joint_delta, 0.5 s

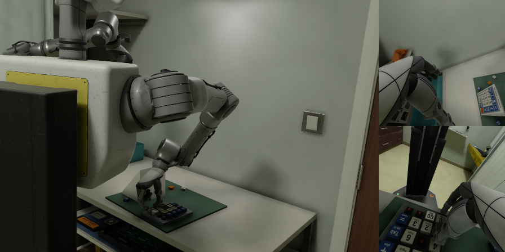R joints 85 23 -127 73 -28 59 63, 469 -39 42, -11 -18 -98, -85 53 0, 10, tips 17 32 122, 18 70 124, 7 47 79, -11 43 70. L joints 80 60 -45 128 72 -102 79, 591 160 493, 0 0 -100, -100 0 0, 104, tips 9 10 133, 25 -112 135, 6 -113 135, -11 -113 131. Torso joints 828. Base. Camera -667 -537 621, 93 30 -20, 32 -94 7

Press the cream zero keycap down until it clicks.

R493537526544485450470490t501507500i501492500m500501500r500500500
